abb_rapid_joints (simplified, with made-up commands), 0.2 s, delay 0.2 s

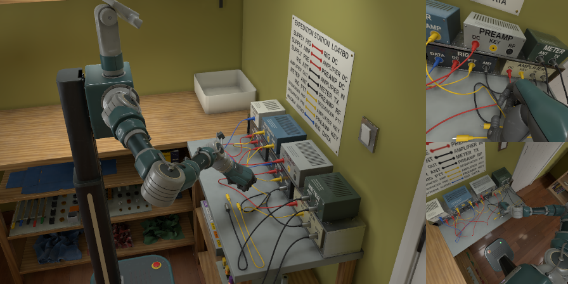R joints 50 75 -77 129 29 -57 99, 453 -209 102, 8 32 -94, 93 -36 -5, 10, tips 17 29 106, 17 65 108, 6 44 74, -10 40 66, -21 39 59. Torso joints 732. Base. Camera 72 -1411 1031, 19 84 -51, 97 -23 -1
MoveAbsJ [50.1,75.2,-76.8,129.3,29.5,-56.7,98.7], v10, fine, tool0;
g_MoveTo 10.4;
Set_thumb [17.0,29.0,106.0];
Set_index [17.5,65.2,107.6];
Set_middle [5.8,43.8,74.1];
Set_ring [-9.6,40.4,66.2];
Set_little [-21.0,39.0,59.4];
Set_torso [732.2];
Set_base [0.0,0.0,0.0];

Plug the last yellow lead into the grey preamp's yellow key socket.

MoveAbsJ [45.8,71.9,-85.2,124.5,18.9,-39.6,90.6], v300, fine, tool0;
g_MoveTo 10.1;
Set_index [17.4,65.6,107.6];
Set_middle [5.7,43.9,74.3];
Set_ring [-9.6,40.5,65.5];
Set_little [-20.8,38.9,59.5];
Set_torso [731.4];
Set_base [0.1,0.0,0.0];
